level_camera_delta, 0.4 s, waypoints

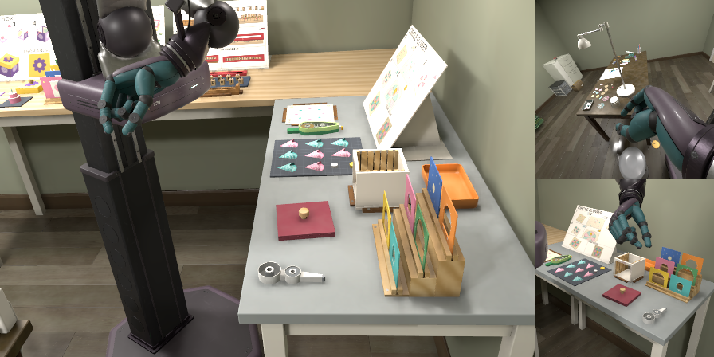R -257 299 702, -22 63 -74, -97 -6 23, 7, tips 15 31 124, 16 62 125, 6 44 74, -10 40 67, -21 39 60. Base. Camera 669, -4 50 86, 100 8 0

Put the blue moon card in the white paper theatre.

R553514484517464516499t500500500i500500500m500500499r500500500l501500500 B500500500
